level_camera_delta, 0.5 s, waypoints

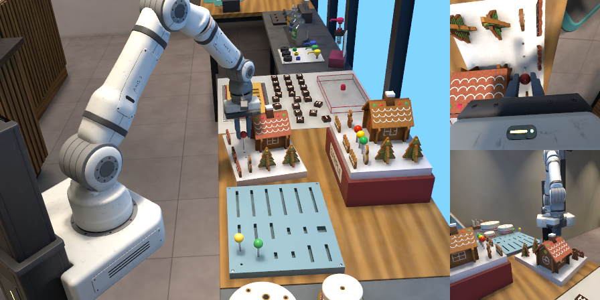R 14 797 1343, 1 100 -2, -99 1 -16, 23. Base. Camera 874, -3 54 84, 100 6 0

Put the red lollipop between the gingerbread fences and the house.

R500521499500500500495 B500500500
